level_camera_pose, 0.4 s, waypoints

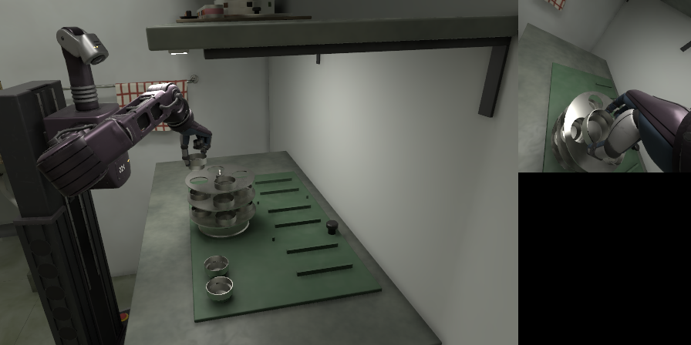R -176 333 886, 0 100 -1, 51 1 86, 34, tips 12 7 104, 13 70 105, 6 38 53, -9 36 47, -18 35 43. Base. Camera 1424, -1 39 92, 100 3 0
R456583471500600499551501586034t500500500i500500500m500500500r500500500l500500500 B500500500

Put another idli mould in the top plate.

R465589492500600500549500587019t501514499i501487499
